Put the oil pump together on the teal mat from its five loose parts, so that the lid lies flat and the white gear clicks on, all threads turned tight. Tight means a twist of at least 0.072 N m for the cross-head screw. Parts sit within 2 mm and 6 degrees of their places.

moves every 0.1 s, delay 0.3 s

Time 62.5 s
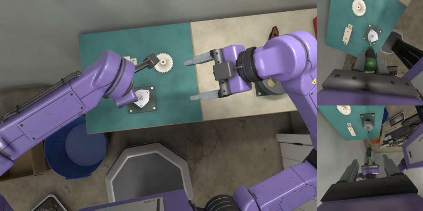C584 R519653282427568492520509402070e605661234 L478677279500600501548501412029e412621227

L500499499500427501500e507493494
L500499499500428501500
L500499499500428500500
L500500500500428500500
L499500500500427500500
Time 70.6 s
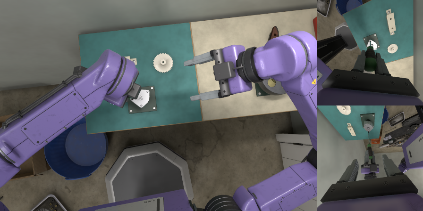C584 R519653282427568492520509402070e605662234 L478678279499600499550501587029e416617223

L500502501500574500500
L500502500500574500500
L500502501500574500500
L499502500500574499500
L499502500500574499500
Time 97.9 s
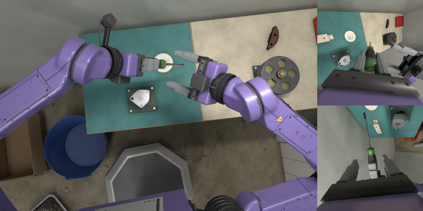C584 R509666293428555542478540411070e611666222 L496668296560578518579445472029e398636233

hold
hold
hold
R496503502500500500486
R492507504
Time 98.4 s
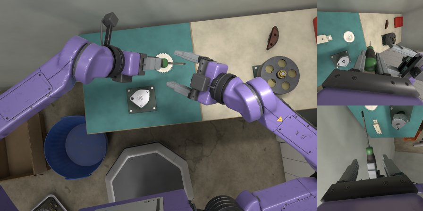C584 R509666292428555542478540411070e611666222 L497668297561577519579445472029e399636234

R485513508
R481516511
R479517512
R481515512
R486511508
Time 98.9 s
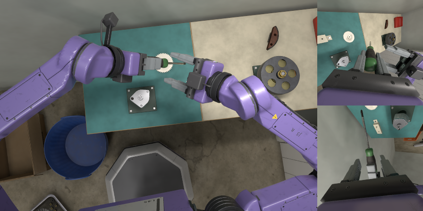C584 R506668294428555542478540411056e611666224 L497668297561577519578445472029e399636234

R491506505
R495503502
hold
hold
hold
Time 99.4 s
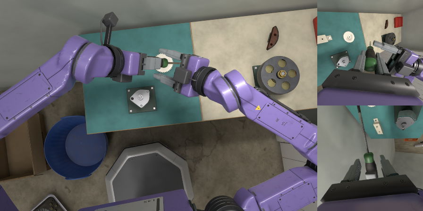C584 R500673298428555542478540411056e608666231 L497668297561577519578445472029e399636234

R500500500500500500460
R500500500500500500460
R500500500500500500460
R500500499500500500490
R500500499500500500490 L500500500501500500527
R500500499500500500490
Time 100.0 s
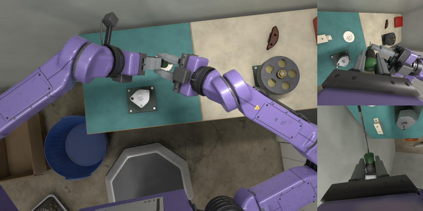C584 R500673298428555542478540411030e607666231 L497668297561577518578445472029e399636234

hold
R500499500
L499499499
L496494498
R499500500 L491488497
R497504504500499499500 L482477495
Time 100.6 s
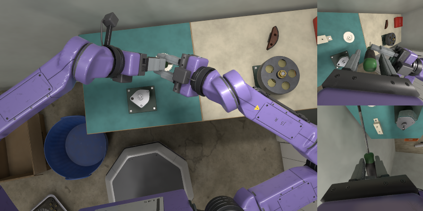C584 R500674298428555542478540411030e607666231 L497668297561577519579445472056e399636234

R494511509499499497500 L474467493
R492521518497499492500 L468461491
R491530524496498487500 L467460491
R493537530494497482500 L472467492
R495541533493497479500e469499541 L480475494
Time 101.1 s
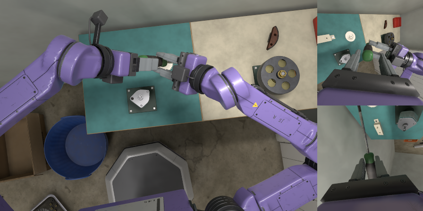C584 R499675300428556541480540410030e607666233 L491660295561577519578445472056e395634231

R495542534493497477500e466498541 L489486497
R493543534493497476500e461497541
R487543533493497476500 L499498500
R481544532493497476500
R473544530493497476500
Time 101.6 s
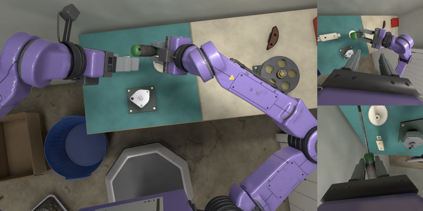C584 R496691312445577533494535407030e596666247 L482649292561577519578445472056e390630226

R467544529493497476500
R463544527493497476500
R462545525493497477500
R467544522494497480500
R474541518496497483500
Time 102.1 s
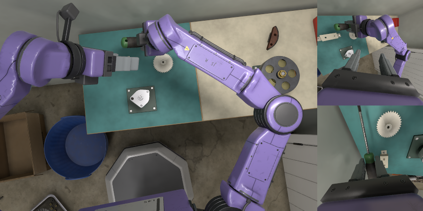C584 R486710325473594521509525404030e573663264 L482649292561577519579445472056e390630225

R484534511498498489500
R492526506
R498517502
R500511501
hold
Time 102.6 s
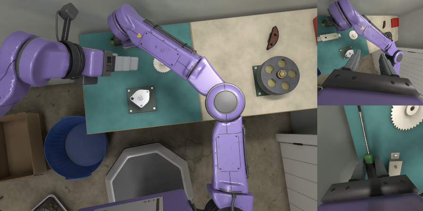C584 R474727333497599514518514403030e541665270 L481649292561577519579445472056e390630225

R499503500
hold
hold
R500501500499500500520
hold
hold
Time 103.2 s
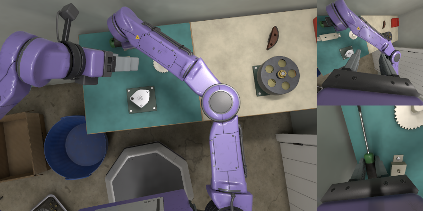C584 R474730333497599514518515403030e539667270 L482649292561577519579445472056e390630225

R500499500
R500498499
R500492499
R501484499501500500500
R505477499502498499500
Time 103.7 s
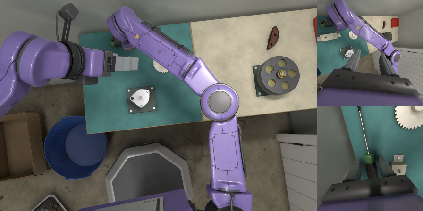C584 R474731333497599513518514403050e538667270 L481649292561577519579445472056e390630225

R511473497503495498500
R521477495504490496500
R530482494506485494500
R536488494508481492500
R538491495509479491534
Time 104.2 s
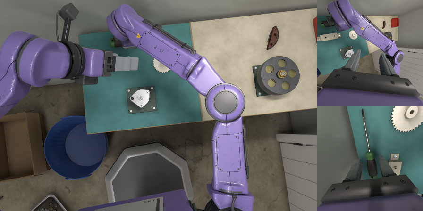C584 R476723332498599516521516404050e541664270 L481649292561577519578445472056e390630225

R538493495509479491500
R538494495509479491500
R538495495509479491500
R537495494510479491500
R534496494510479491500
